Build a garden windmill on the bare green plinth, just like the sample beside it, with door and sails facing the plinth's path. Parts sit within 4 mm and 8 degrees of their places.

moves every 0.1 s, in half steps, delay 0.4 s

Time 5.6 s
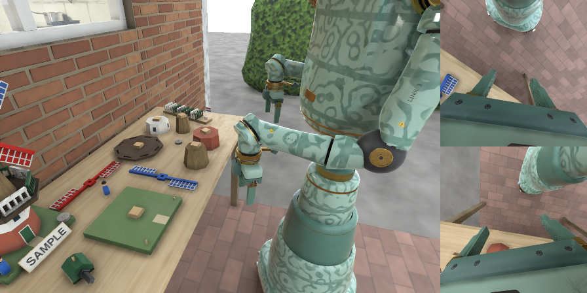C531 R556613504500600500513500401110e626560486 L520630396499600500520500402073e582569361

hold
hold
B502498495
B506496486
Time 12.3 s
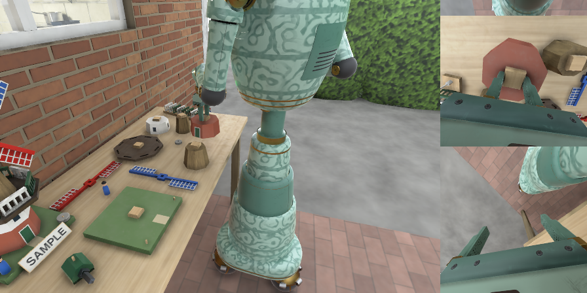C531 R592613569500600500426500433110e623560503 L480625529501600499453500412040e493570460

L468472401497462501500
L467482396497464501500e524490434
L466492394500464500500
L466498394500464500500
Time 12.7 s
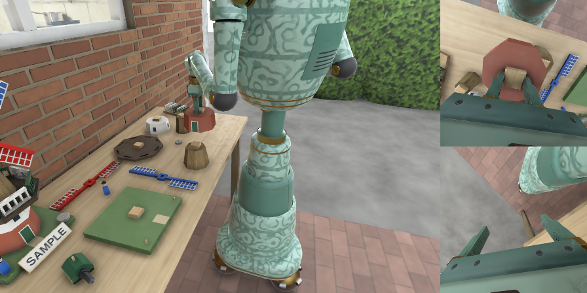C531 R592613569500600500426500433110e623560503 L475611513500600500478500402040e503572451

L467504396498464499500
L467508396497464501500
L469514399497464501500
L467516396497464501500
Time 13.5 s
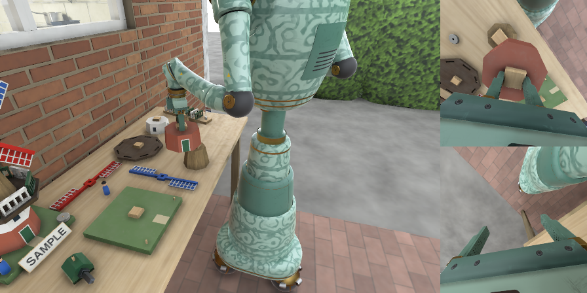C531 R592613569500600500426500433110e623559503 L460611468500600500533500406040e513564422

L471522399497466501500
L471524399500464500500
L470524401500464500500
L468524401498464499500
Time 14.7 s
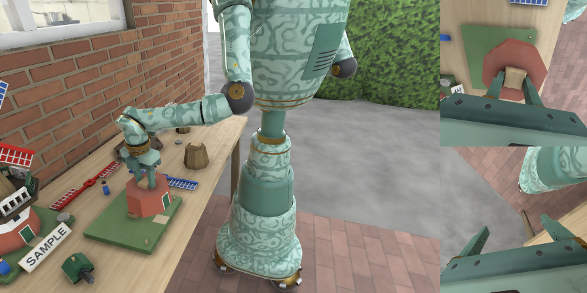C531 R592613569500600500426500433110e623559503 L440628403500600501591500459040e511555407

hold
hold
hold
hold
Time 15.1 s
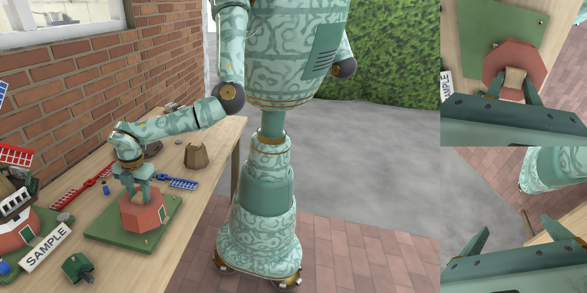C531 R592613569500600500426500433110e623559503 L437634395500600500595500469040e505556407

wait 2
L500496500
hold
L497498501
hold
L500496500
hold
L503496499
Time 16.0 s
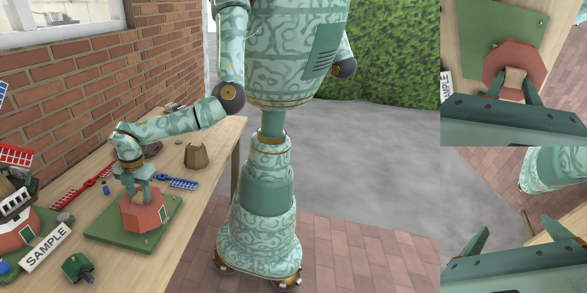C531 R592613569500600500426500433110e623559503 L437634395500600500595500470040e505556407

L505500491
L511502480
L513504475
L512504477
L506500487
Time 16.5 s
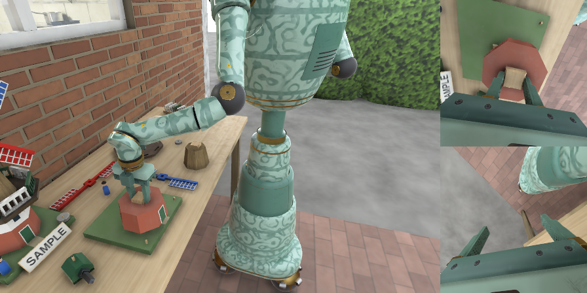C531 R592613569500600500426500433110e623559503 L437634395500600500595500469040e505556407

hold
L500496500
hold
hold
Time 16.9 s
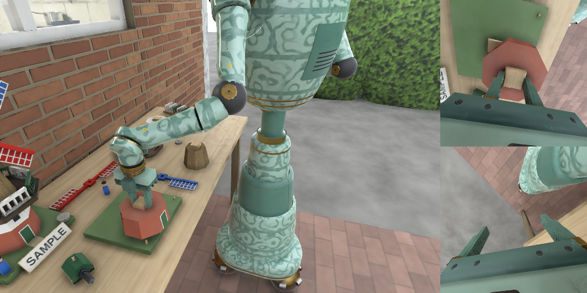C531 R592613569500600500426500433110e623559503 L440635391500600500595500469040e505555406

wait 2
L489494515
L472492533
L453492552500498500500
L443494563
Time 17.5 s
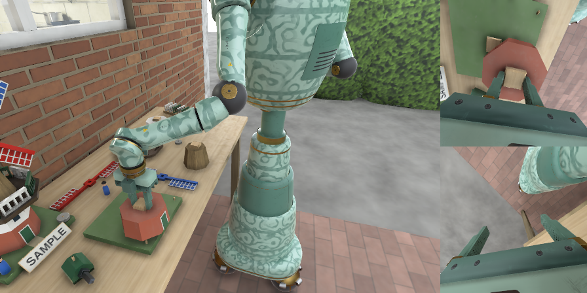C531 R592613569500600500426500433110e623559503 L440636390500600500595500469040e506555406

L453504552
L470510534
L488508517
hold
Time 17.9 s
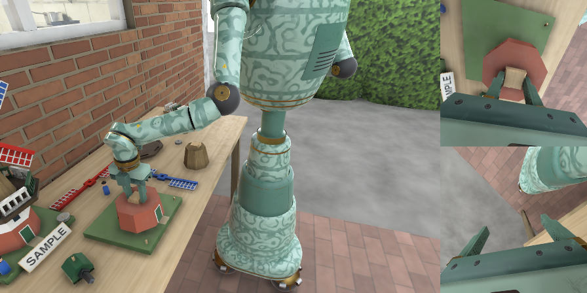C531 R592613569500600500426500433110e623559503 L432635398500600500596500470040e501556408

hold
L500496500
hold
L500500500
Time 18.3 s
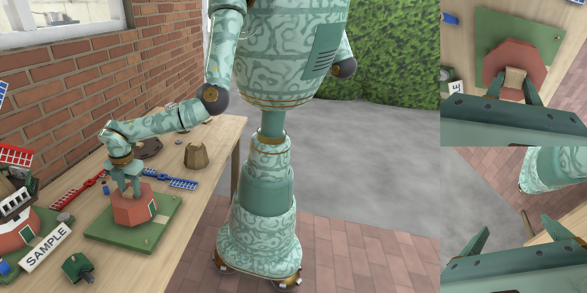C531 R592613569500600500426500433110e623559503 L427637405500600500596500471040e495558412

L502504501
L502506501
L500506500
L500506500
L500506500
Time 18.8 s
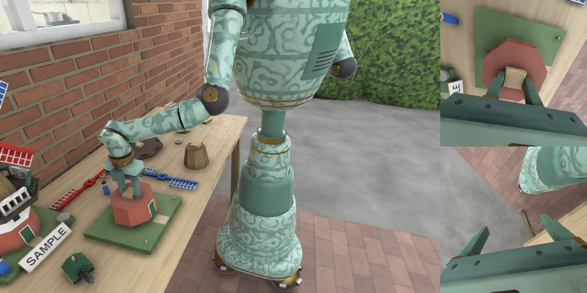C531 R592613569500600500426500433110e623559503 L427638405500600500596500471040e495558412

L500508500
L500506500
L500506500
L502506501
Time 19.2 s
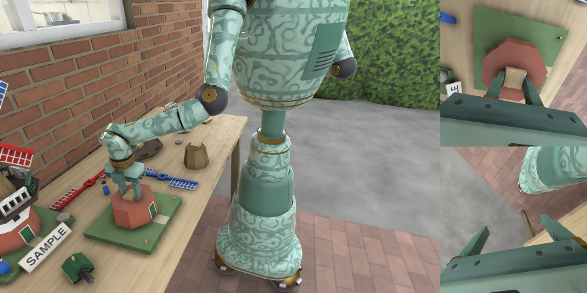C531 R592613569500600500426500433110e623559503 L427640405500600500596500470040e494559413

L502506501
L502508501
hold
L500498500
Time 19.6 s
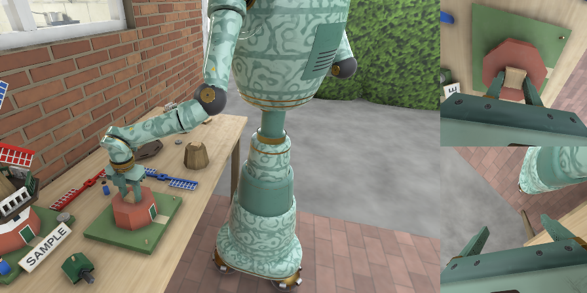C531 R592613569500600500426500433110e623559503 L427642405500600500596500471040e493559414

hold
hold
hold
hold
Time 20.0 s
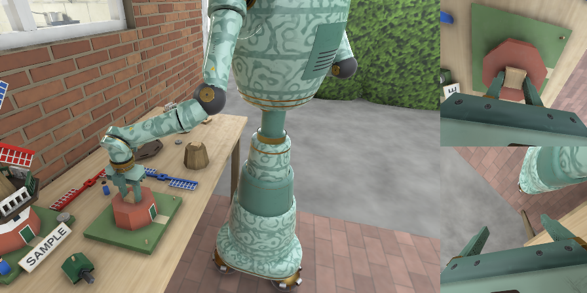C531 R592614569500600500426500433110e623559503 L427642405500600500596500470040e492559414

hold
L502500501502500501518
hold
hold
hold
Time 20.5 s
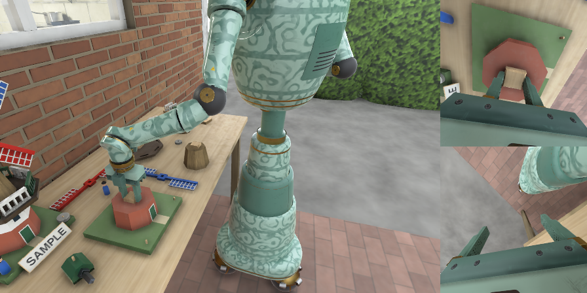C531 R592613569500600500426500433110e623559503 L427642405500600500596500471040e492559414

hold
L500500500
hold
hold
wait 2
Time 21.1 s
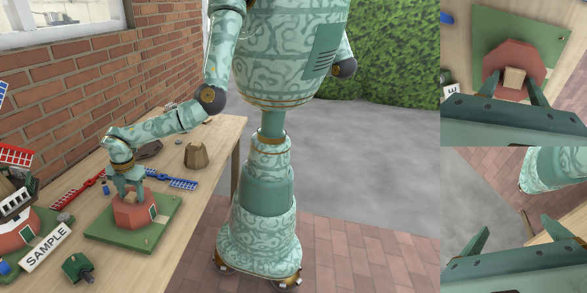C531 R592613569500600500426500433110e623559503 L427642405500600501596500471058e493559414

hold
L501500498
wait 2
L500484500499502502500
L500470500499504502500
L501464504500514500500
L502466511500526500500
L503470522499534502500
L505476529499536502500
L506480534499536502500
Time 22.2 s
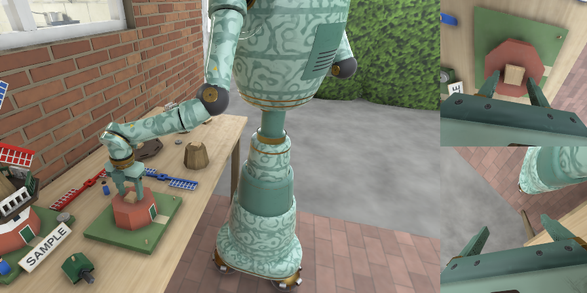C531 R592613569500600500426500433110e623559503 L427638405499600500595501468058e494559413

L506484538499538502500
L506486540499538502500
L507490540499536502500
L507492540499536502500
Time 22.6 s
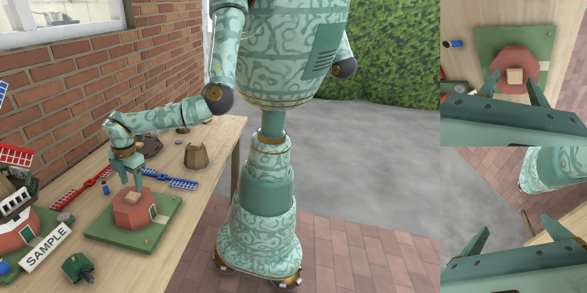C531 R592613569500600500426500433110e623559503 L428632410498600500584502445058e498557410

L506492540499538502500
L506492540499538502500
L507494540499536502500
L507496540497536501500
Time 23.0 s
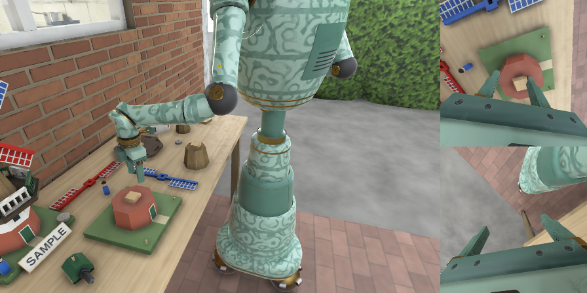C531 R592613569500600500426500433110e623559503 L429629419497600500565502424058e500556409

L506496540497538501500
L505496542499538502500
L506498540499536502500
L507498540497536501500
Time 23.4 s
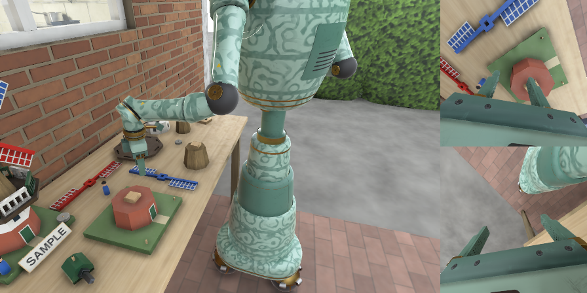C531 R592613569500600500426500433110e623559503 L431628427495600500541502409058e500556408

L507498542497536501504
L507498542497538501500
L506498540497538501500
L506498540497538503497
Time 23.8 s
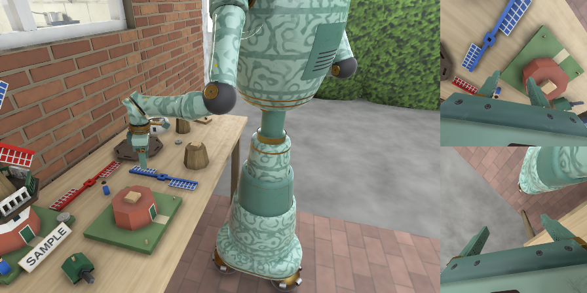C531 R592613569500600500426500433110e623559503 L432628436494600500513500401058e499556408

L507500542497536503500
L507500542497536501500
L506500540497538501500
L506500540497538501500e488504511
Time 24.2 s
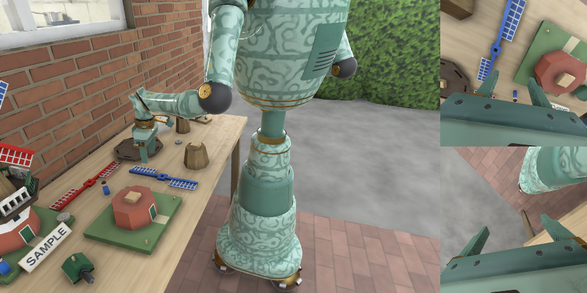C531 R592613569500600500426500433110e623559503 L433627445493600499485498401061e496556408

L507500540497536501500
L507500542497536501504
L507500542497536501500
L507500540497538501500
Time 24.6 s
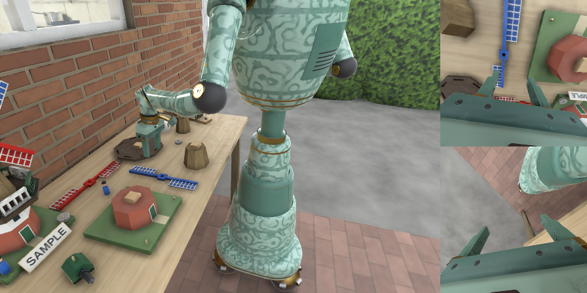C531 R592613569500600500426500433110e623559503 L435627454491600499457495410059e493556409

L506502540495538503500
L505502542495536503500
L507500542496536501500
L507500540497536501500
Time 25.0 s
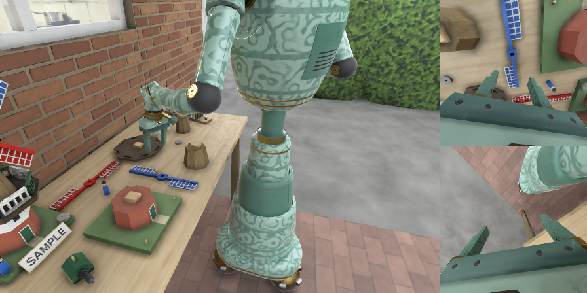C531 R592613569500600500426500433110e623559503 L436628464490600499434493425063e489557412

L507502540497538501503
L507502540496538501500
L506502540496536501496
L505502542495536503500
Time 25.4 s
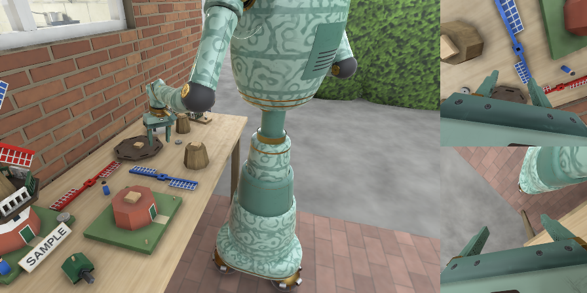C531 R592613569500600500426500433110e623559503 L438628473489599498416490447063e485558416

L507502542495536503500
L507502540496536501500
L507502540496538501500
L507502540496538501500
